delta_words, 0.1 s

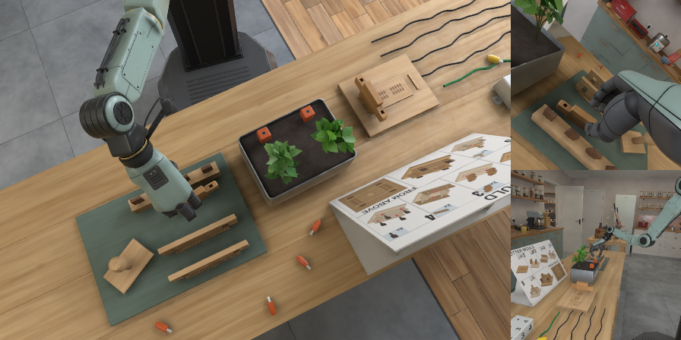R -192 805 181, 0 100 0, 58 0 -82, 34, tips 19 30 148, 30 83 150, 8 83 149, -13 48 80. Camera 904, -4 96 28, 100 4 0

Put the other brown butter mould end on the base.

R down 5 tipaway 0 open 1t500501500i500500500m499500500r500500499
